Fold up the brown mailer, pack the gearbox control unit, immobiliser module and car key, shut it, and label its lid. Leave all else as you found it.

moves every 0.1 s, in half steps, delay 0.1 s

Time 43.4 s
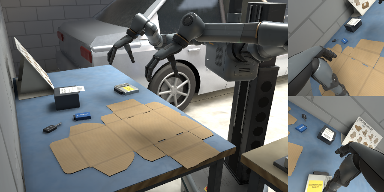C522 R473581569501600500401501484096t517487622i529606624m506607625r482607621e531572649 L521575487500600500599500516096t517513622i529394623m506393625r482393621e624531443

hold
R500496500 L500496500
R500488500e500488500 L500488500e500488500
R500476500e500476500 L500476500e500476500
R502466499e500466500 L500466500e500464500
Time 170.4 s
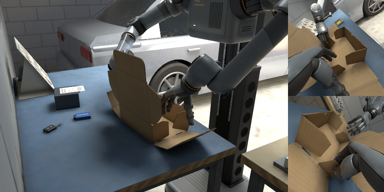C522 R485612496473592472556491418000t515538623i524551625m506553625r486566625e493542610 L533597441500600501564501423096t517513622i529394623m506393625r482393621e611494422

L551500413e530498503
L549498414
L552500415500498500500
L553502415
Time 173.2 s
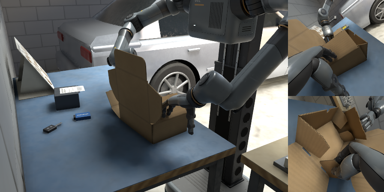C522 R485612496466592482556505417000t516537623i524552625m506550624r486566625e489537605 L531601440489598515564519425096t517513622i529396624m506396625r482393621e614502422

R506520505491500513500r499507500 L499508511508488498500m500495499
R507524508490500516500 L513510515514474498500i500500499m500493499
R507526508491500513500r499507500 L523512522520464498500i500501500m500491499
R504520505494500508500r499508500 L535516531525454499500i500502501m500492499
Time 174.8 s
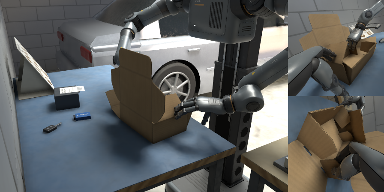C522 R486613496455585474555504417000t515537623i524553625m506550624r484583625e490537608 L546606458454581537588547507096t517513622i529392623m506393624r482393621e642511429

Li500504502
hold
Li499505501
hold
hold
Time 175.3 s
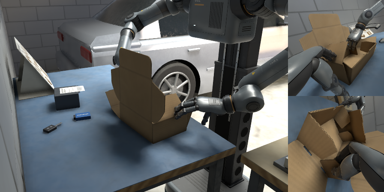C522 R486613496455585474555504417000t515537623i524553625m506550624r484583625e490537608 L546606458454581537588547507096t517513622i529393623m506393624r482393621e642511429

L500504500i499505502
Li499507502
Li499509503
Li499510503
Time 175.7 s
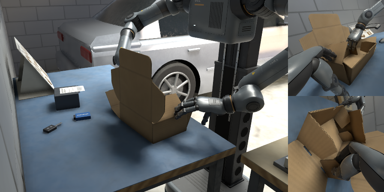C522 R486613496455585474555504417000t515537623i524553625m506550624r484583625e490537608 L546606458454581537588547507096t517513622i529395623m506393624r482393621e642511429

L500504500i499510503
Li499510502
Li499510502
Li499510502
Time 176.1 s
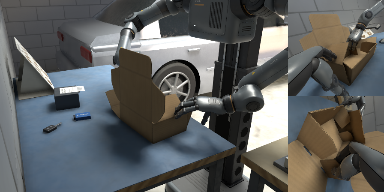C522 R486613496455585474555504417000t515537623i524553625m506550624r484583625e490537608 L546606458454581537588547507096t517513622i529399624m506393624r482393621e642511429

hold
Li499509502
Li499509502
Li499509502
Li499510502
hold
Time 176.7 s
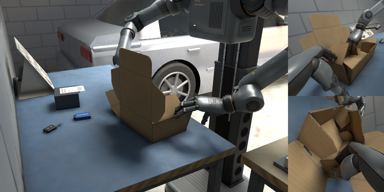C522 R486613496455585474555504417000t515537623i524553625m506550624r484583625e490537608 L546606458454580537588548507096t517513622i528400625m506393624r482393621e642511429

Li499509502e510508505
Le517514509
Le522516512
Li499508501e526520515
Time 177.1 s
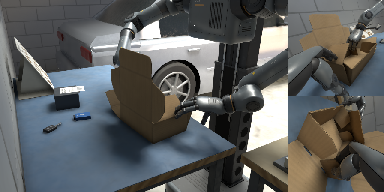C522 R486613496455585474555504417000t515537623i524553625m506550624r484583625e490537608 L546606458454580537588547507096t517513622i528401626m506393624r482393621e644512430

Li499507501e529524518
Le527526519
Le527524519
Li499508502e528530523
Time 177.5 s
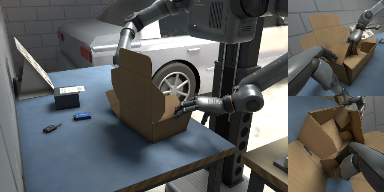C522 R486613496455585474555504417000t515537623i524553625m506550624r484583625e490537608 L546606458454580537588547507096t517513622i528402625m506393624r482393621e650516433

Le526530523
Li499507501e523526522
Li499506501e522528523
Li500505501e520530523
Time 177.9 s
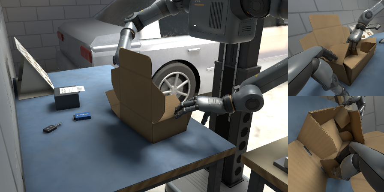C522 R486613496455585474555504417000t515537623i524553625m506550624r484583625e490537608 L546606459454580537588547507096t517513622i528403626m506393624r482393621e655522438

Le517526522
L499506498e515524521
Li500505501e514522519
L496504507500492500500t500496501m500505500r500505500e524540539
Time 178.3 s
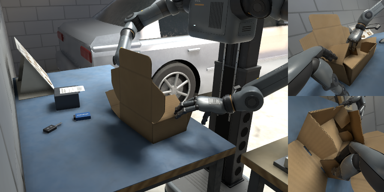C522 R486613496455585474555504417000t515537623i524553625m506550624r484583625e490537608 L546606458454581537588547506096t517513622i528402626m506393624r482393621e660527442

L487496521502476508500t500490501i499507499m500511500r501510500e549580594
L480490531502460514500t500490501i499508499m500512500r501512500e557612654
L477488534498454513500t500488500i500506498m500512500r501512500
L477490534495454510500t500487500i499508499m500512500r501512500
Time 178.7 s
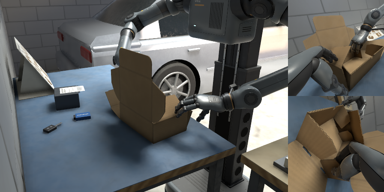C522 R486613496455585475555504417000t515537623i524553625m506550624r484583625e490537608 L543604462443577530582552522082t517504623i528409625m506403624r483403621e669543461

L480494525494460508500t500487500i500504500m500512500r501512500
L487498512t502499500i500505500m500505500r500505500
L489500504t502497501i500501500r500504500
L491500499501502502500t502491501i500504500r500504500
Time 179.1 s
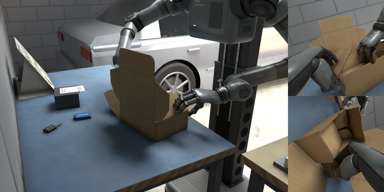C522 R486613496455585474555504417000t515537623i524553625m506550624r484583625e490537608 L540602466433573512571558540063t514495623i527415625m506415624r484416621e670558496

L491500499i500504500m500501500
L489502499498504501500t502490500r500503500
L488500502496506501500
L490500501496506499500t501492500i500503500m500501500r500502500
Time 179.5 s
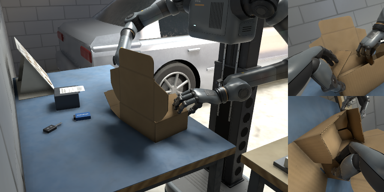C522 R486613496455585474555504417000t515537623i524553625m506550624r484583625e490537608 L539602466433573513571559539059t516492624i527418624m506416624r484420621e669558494

L489502499495504497500t501492500i500504500m500502500r500503500
L488502502493506498500
L488502502491508497500
L486502502491508497500
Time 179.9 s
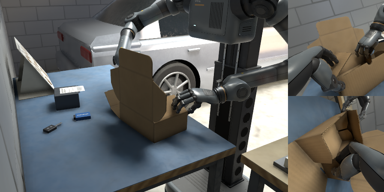C522 R486613496455585474555504417000t515537623i524553625m506550624r484583625e490537608 L538601466434574512573560534056t516491624i527420625m506418624r485423621e669558491

L486502502490510495500t501493500
L486504502490510495500
L483506505488510487500
L480510508480504468500
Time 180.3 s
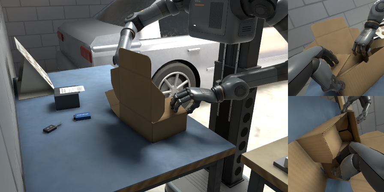C522 R486613496455585474555504417000t515537623i524553625m506550624r484583625e490537608 L536601467437577511577560524055t516490624i527421624m506418624r485423621e668558486

L476512511475498453500
L476514510480498448500t501495500i500500501e451540490
L478514505489502451500t501497500i500499500e447532456
L487514500498502459500t501497500i500498500m500499501e452524452
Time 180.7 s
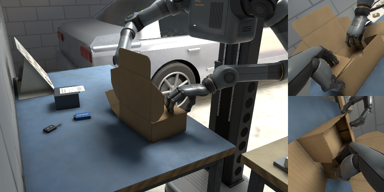C522 R486613497455585474555504417000t515537623i524553625m506550624r484583625e490537608 L533603469462592498591538516054t516490624i526422625m506418624r485423621e661564486

L492518500503500470500t500497500e462518464
hold
hold
L500520500505502494500t499495500m500499500
